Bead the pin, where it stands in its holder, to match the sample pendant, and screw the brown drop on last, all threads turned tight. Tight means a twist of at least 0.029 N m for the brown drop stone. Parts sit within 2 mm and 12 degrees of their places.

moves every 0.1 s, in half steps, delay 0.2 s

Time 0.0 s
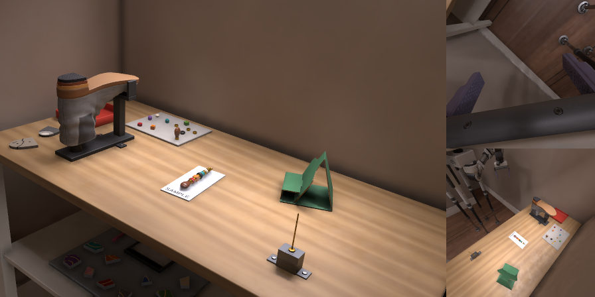C524 R366571450504599509537507407110e294537393

hold
B502498500
B506493499
B513486498
B520478497
B527472496
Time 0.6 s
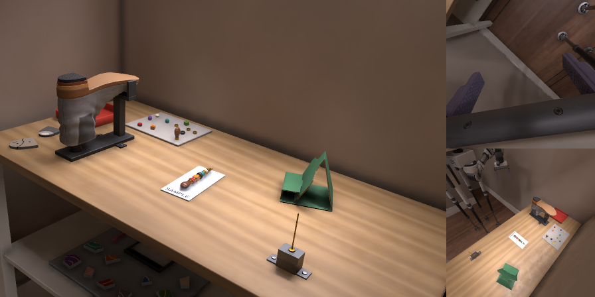C524 R368571451505599509537507407110e295537394

B532466495
B535462494
B538458494
B540456494
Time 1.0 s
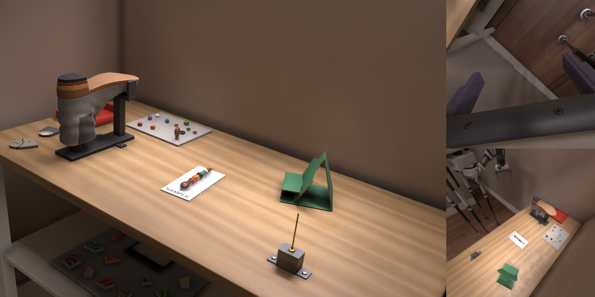C524 R383571459505599509536507407110e308537402

B541456494
B539457494
B537460494
B534463494
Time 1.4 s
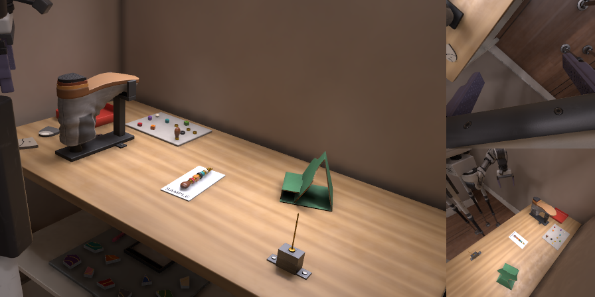C524 R407572470505599509534507406110e330537414

B530468495
B525473496
B519480497
B512487498
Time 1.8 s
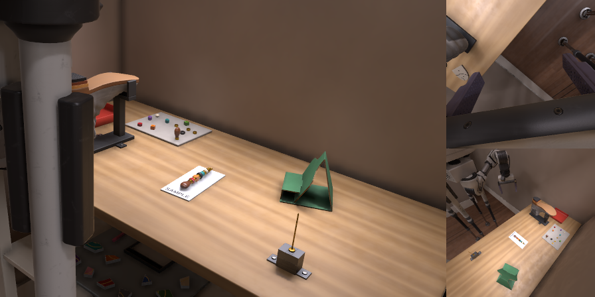C524 R426572479505599509533507406110e349537425

hold
hold
hold
B505499500
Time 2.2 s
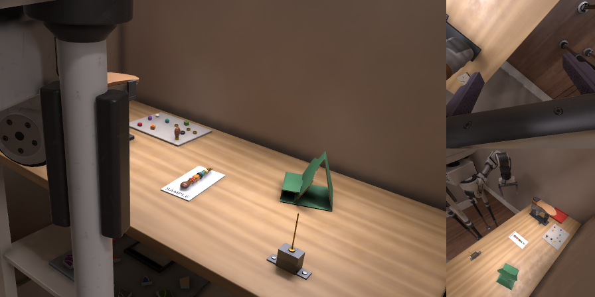C524 R432572482505599509532507406110e357537429

B516497500
B528496500
B531496500
B521497500
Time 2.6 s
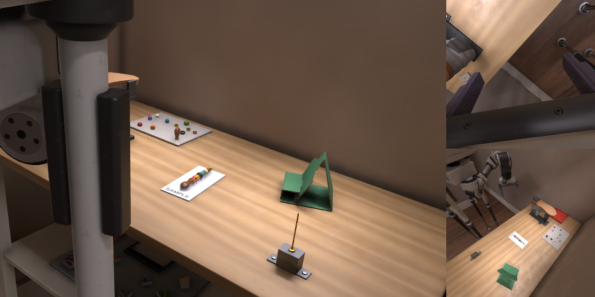C524 R433571485505599509532507406110e357537431

hold
hold
hold
hold
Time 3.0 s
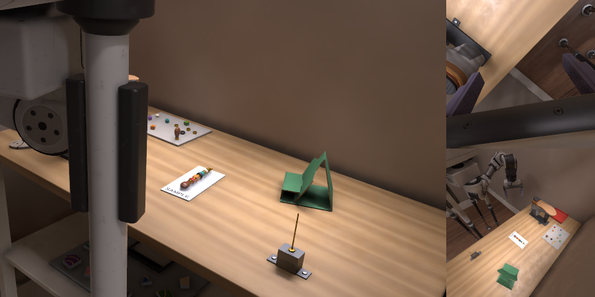C524 R436572492505599509532507406110e361537439

hold
hold
hold
hold
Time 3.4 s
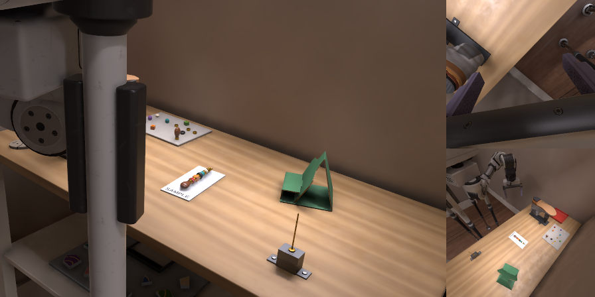C524 R436572492505599509532507406110e361537439

R504502511501496498460
R508502525504490498460
R514504548507482498460
R521506569511474496460
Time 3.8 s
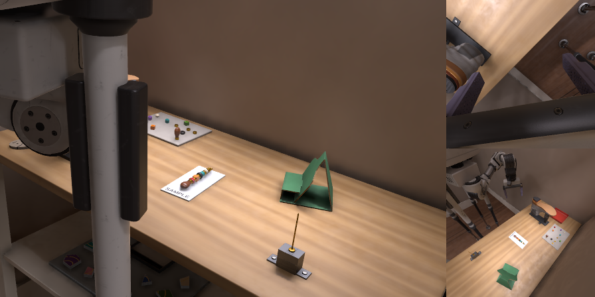C524 R436572493505599510534507406108e361537439

R525508583514468493460
R527508590515464494460e518502559
R527508595515462494460e523506569
R529510597516462493460e528506567
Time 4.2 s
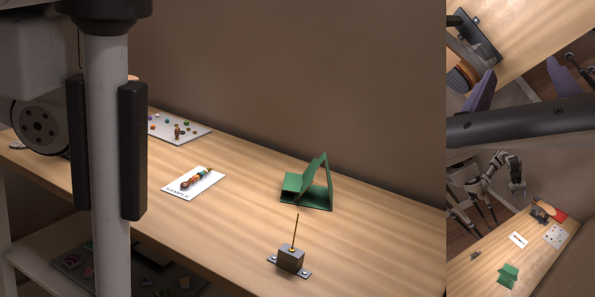C524 R440573507506598518551512415070e364533445

R529510597516462493468e528516570
R529508594516464493500e531518570
R527508595516464493500
R526508597516462493500
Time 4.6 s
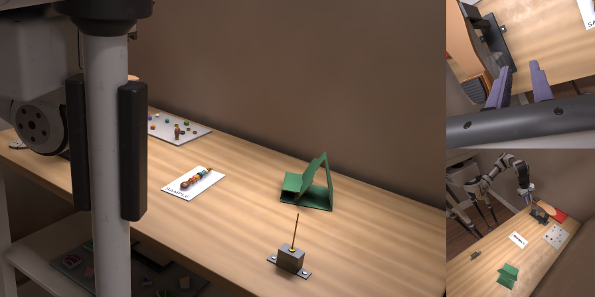C524 R446575526504596529572518433023e369535459

R527508595516462493500e543504561
R527508595515462494500e545522568
R527510595515462494500e547520565
R526508594518462494500e552506556
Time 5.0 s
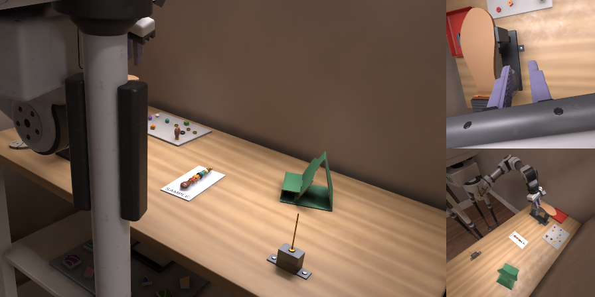C524 R451576545499592538587520455023e377535471

R526508594518464494500
R524510593516464493500
R523516594516464493500
R520520592516462493500
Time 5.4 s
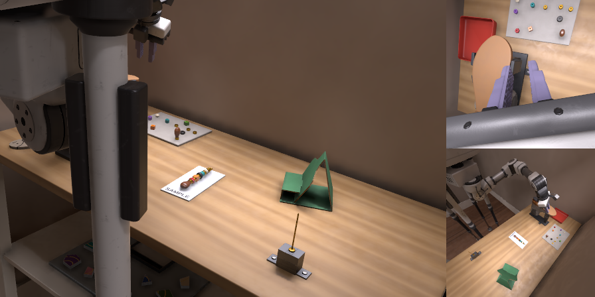C524 R456578563492588547596520481023e387538483

R517528592515462494500
R514536590515462494500
R511548590516464493500
R507556589518464494500
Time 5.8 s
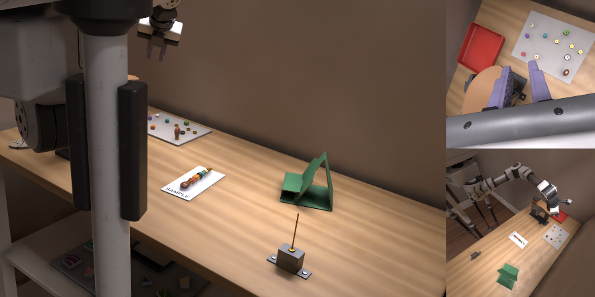C524 R460583582482584552598516508023e400540493

R501566587518462494500
R499574585515462494500
R495580584515464494500
R495586581515466494500
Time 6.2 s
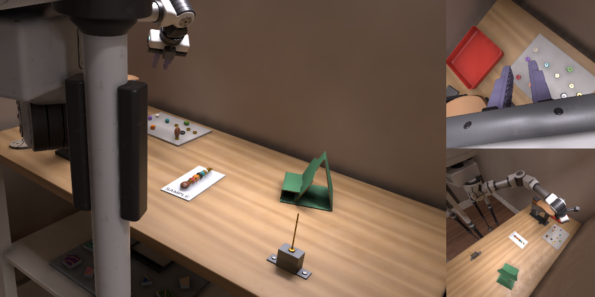C524 R461595599472579554593509535023e413547502

R495594569515470494500
R497600554511476496500
R496602536507484498500
R499596520504492498500
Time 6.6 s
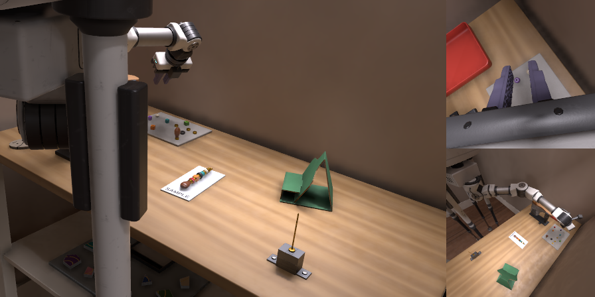C524 R460612614462575554583502555023e430560508

R499576507
R500548503
R500522500
hold
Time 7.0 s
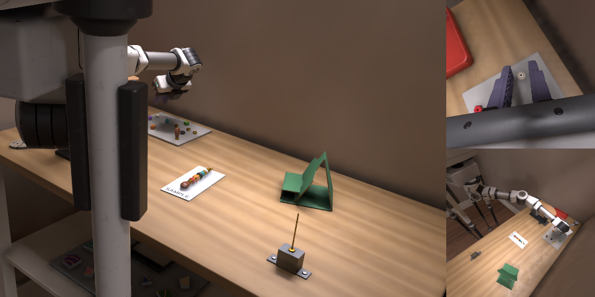C524 R459629618460575553580500560023e439571509

hold
R500502500
hold
R500504500500498500500
R496506502500496500500
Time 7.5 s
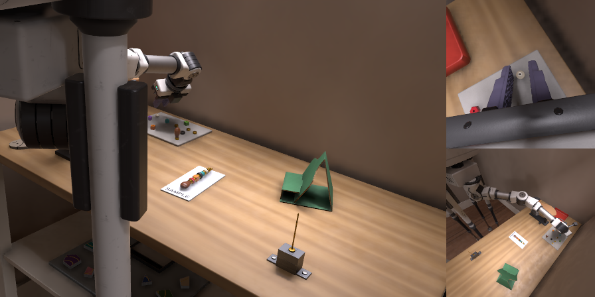C524 R459631618460575554580500560023e440572509

R492516501500492500500
R487528503502488501500
R487534503502488501500
R493534502500492500500
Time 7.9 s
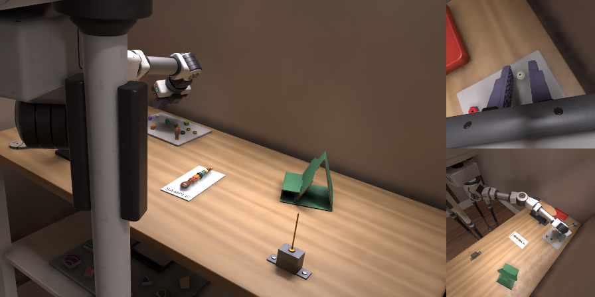C524 R458632619459575552578500562023e441574509

R496524502500496500477
R500514500
hold
hold
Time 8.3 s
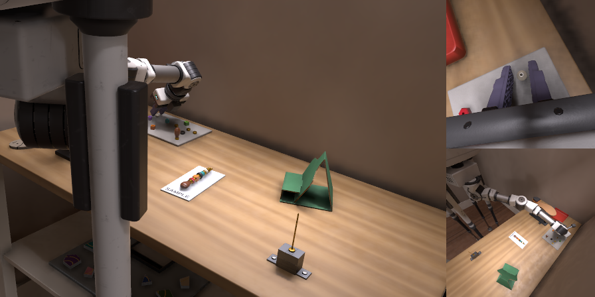C524 R457639619455574550574500567023e447578509

hold
hold
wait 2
R500486500
R501470498
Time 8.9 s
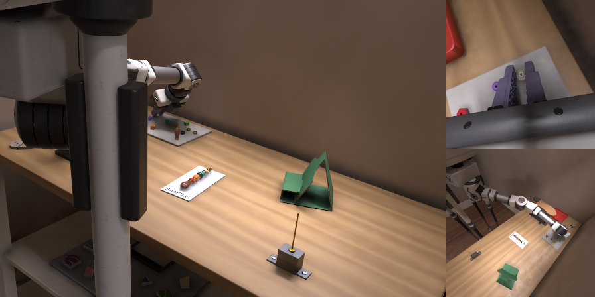C524 R457640619455574550574500567014e447578509

R508442494500502500500
R518426481500506500500
R542428459500512500500
R561448436500518500500
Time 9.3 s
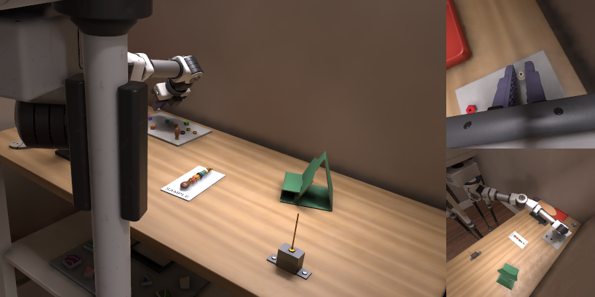C524 R458632618456574551575500566014e444575509

R576470420500522500500
R580480416500524500500
R583486416500524500500
R583486416500524500500
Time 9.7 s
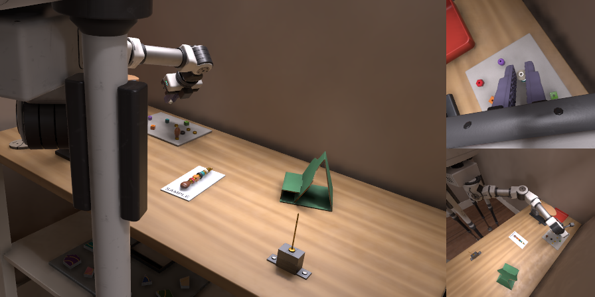C524 R470622605462573556583500556014e432565509

R584488414500524500500
R584486414500524500500
R586486415501524498500
R586486415501524498500
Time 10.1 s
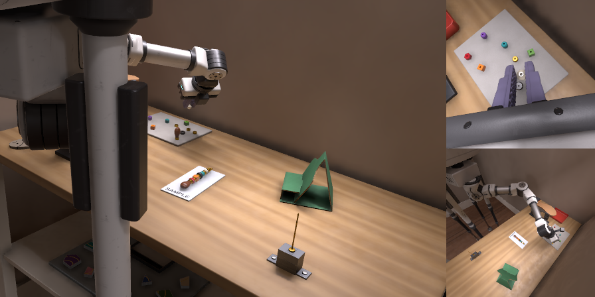C524 R487619588472573563591500541014e427561508

R584486414500524500500
R584486414500526500500
R584484414500526500500
R584486414502524501500
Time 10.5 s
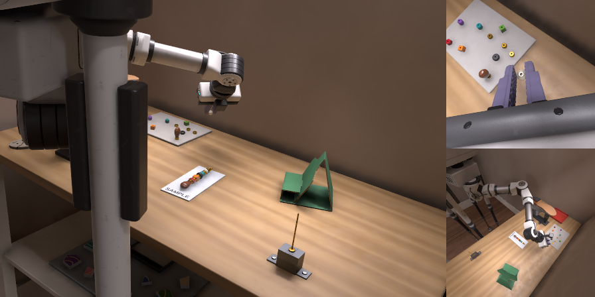C524 R503616571483572567597499525014e428558508

R583486413502524501500
R583486413502524501500
R584484414500524500500
R584484414500524500500e551486501
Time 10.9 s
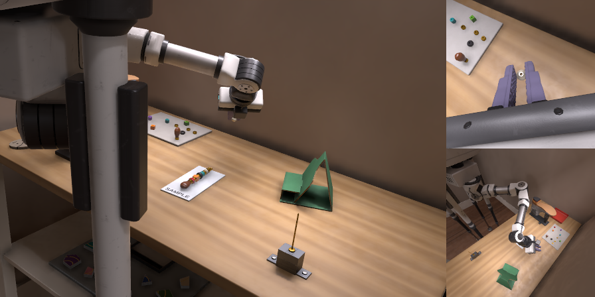C524 R520613554495571570600500508014e434556508

R583484413500524500500
R581484411503524500500
R578486409503526500500
R573486405500526500500
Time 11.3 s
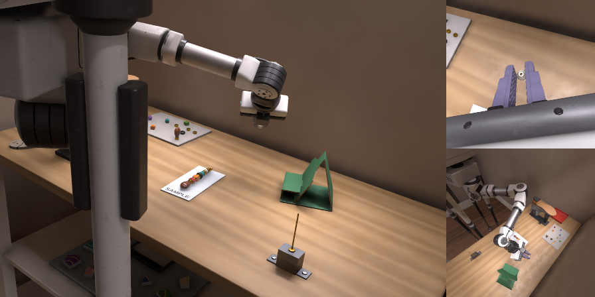C524 R537609537506571570600500491014e444554509

R563488399499526502500
R552488393500526500500
R539492387500526500500
R529494384499526502500
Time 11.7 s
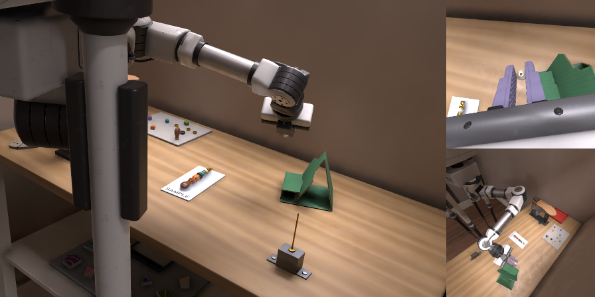C524 R551607517519570569596501473014e456552508

R515496382499524502500e537488489
R502498382497524500500
R486502382497522500500
R478504383496520502500
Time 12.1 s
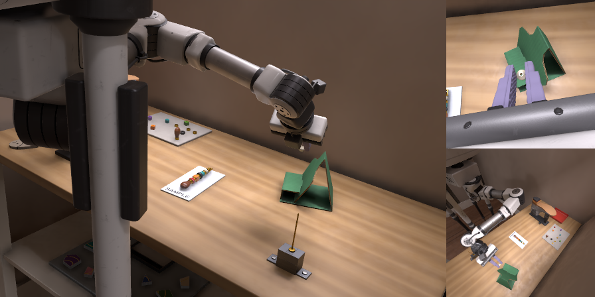C524 R556605494530570564590501457014e464551506

R472504383496520502500
R469504384497520503500
R466504384497520503500e549490481
R468504385496520502500e554460469
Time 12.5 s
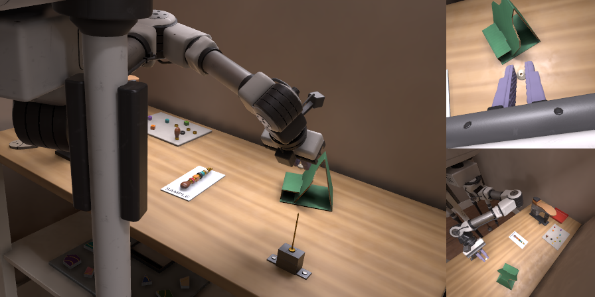C524 R551606471539572558583500444014e470551504

R468504385496520502500e561460464
R468506385496520502500e570482459
R477506390497516503500e581496455
R488506402499512502500e581468440
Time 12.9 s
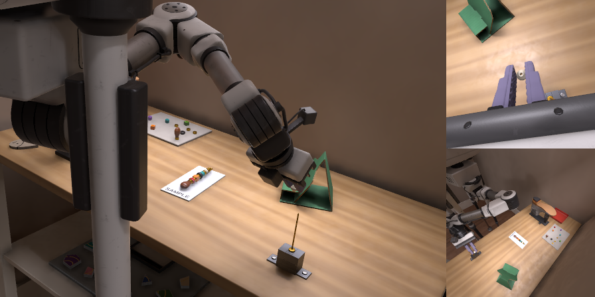C524 R545607447545573551574500433014e481545499

R499504426499508502500e563466446
R505504453e542482462
R505504478
hold
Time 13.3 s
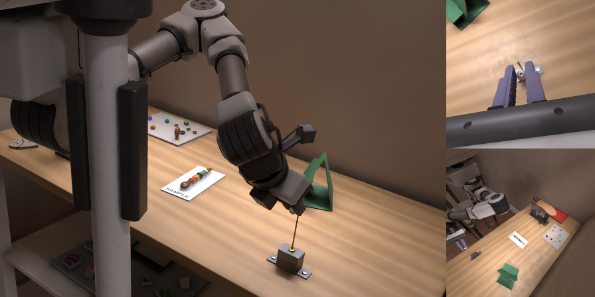C524 R543607430549574546569500427014e496541488

hold
hold
R507502514
R512504526
R515506536
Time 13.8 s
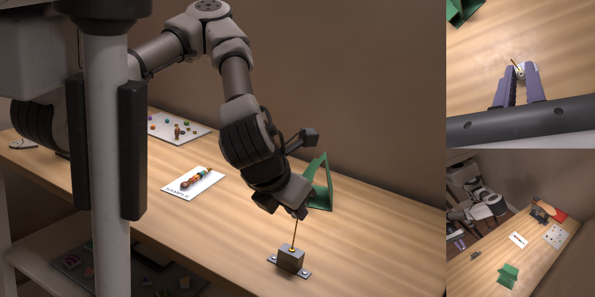C524 R543608428548574546569500427014e498541486

R512508536
R510506529
R506504518
R504504508
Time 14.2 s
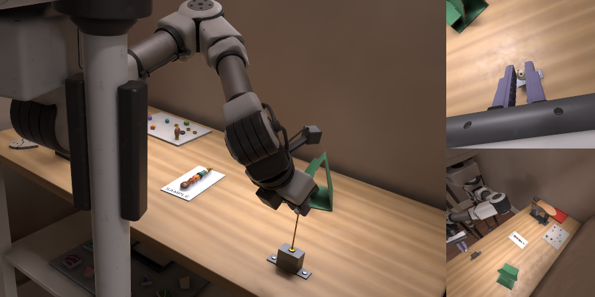C524 R546609434548575546569500427014e493541490

R502506501
R500508500
R500512500
R500522500
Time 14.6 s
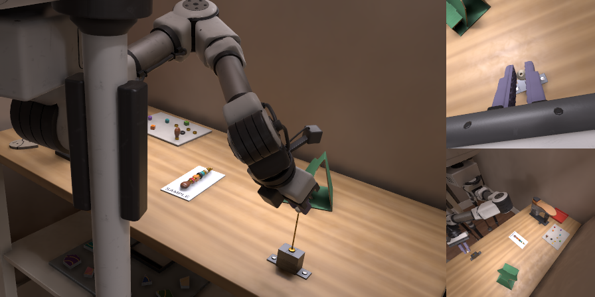C524 R547610437548575546569500427014e492542491

R498532499
R500546500
R500556500
R500562500
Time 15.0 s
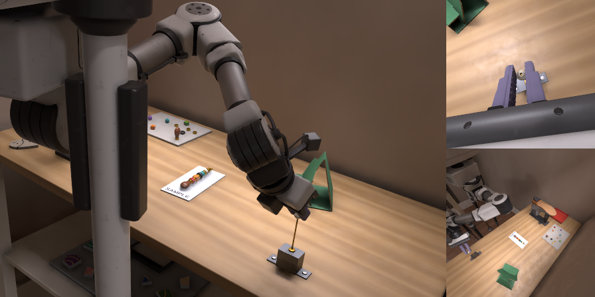C524 R547614436548574546569500427014e493544491

R498560499
R498550499
R498536499500502500512e512516492
R500520500
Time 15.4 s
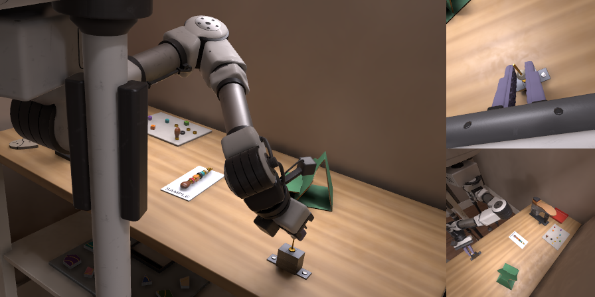C524 R547626437548574546569500428014e497551491

R500508500500500500500
hold
hold
hold
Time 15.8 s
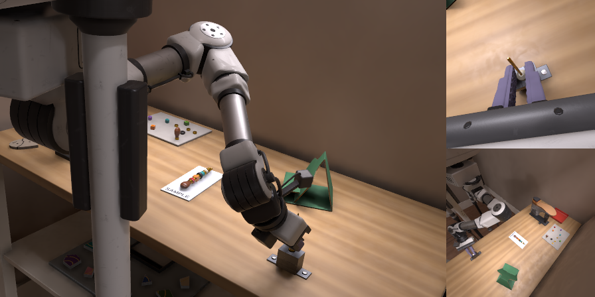C524 R547630436549574546568500427016e498553490

hold
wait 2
R500486500
R500470500
R500440500
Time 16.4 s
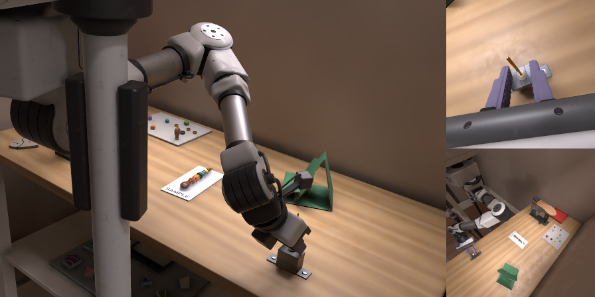C524 R547631436549574546569500427026e498553490

R500416503
R499400514500498500500
R494404532501496498500
R489440566501492498500
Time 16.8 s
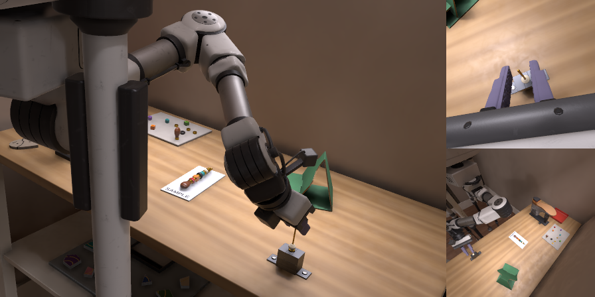C524 R547618437549574546569500427026e495547491

R484482598501490498500
R480508618503488497500e389492546
R477512621503488497500
R476510620504486498500
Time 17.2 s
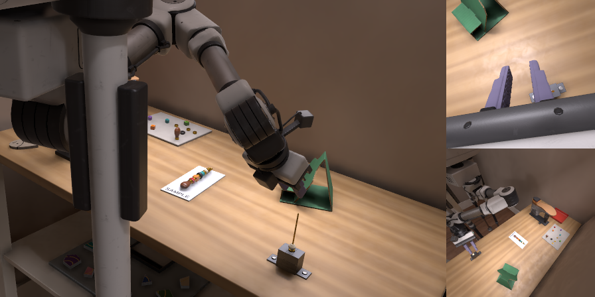C524 R544608451547574549572500431026e480540498

R474510619503486500500
R471510616501486498500
R468510617501488498500
R465510614500488500500e402500502
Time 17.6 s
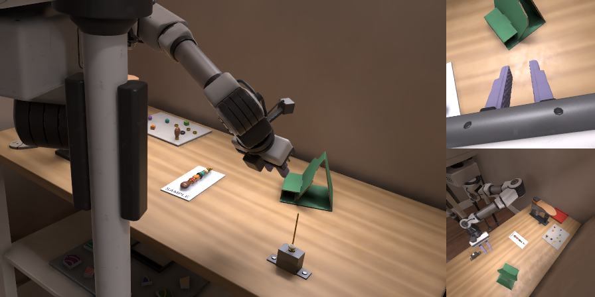C524 R539610475543572554578500438026e458540504

R462510614500486500500e409498497
R458510613500486500500e413500493
R455510611499488502500e417506491
R453512609497488503500e426504488
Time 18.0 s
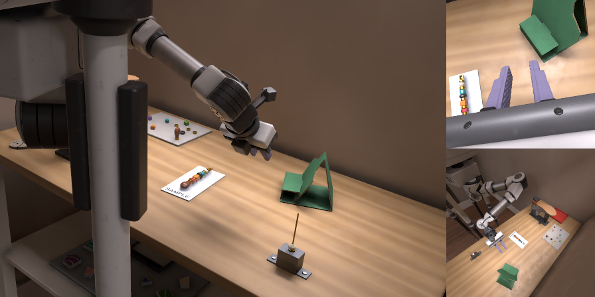C524 R532612498538572558584500445026e438540505

R453510609497486500500e436500486
R452512611497486500500
R451510610499488502500
R452512608499488502500
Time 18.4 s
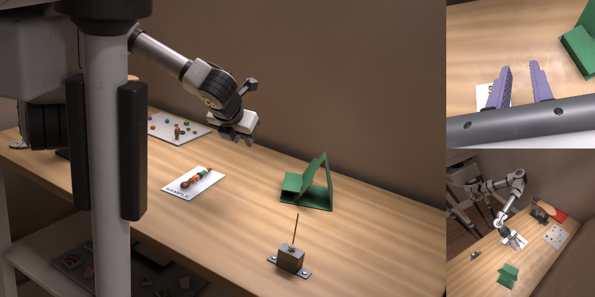C524 R522614520532574560588499453026e423541503

R453510609499488502500
R453510609497486500500e475506492
R451510610497486500500e484504494
R452510608499488502500
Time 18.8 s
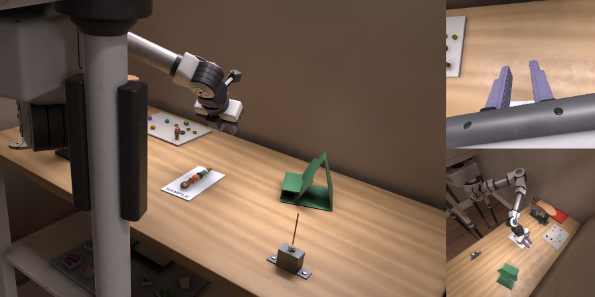C524 R513617542526575561592500461026e414543501

R451510610497488503500
R451512610497486503500
R452512608497486500500
R453516607497488500500
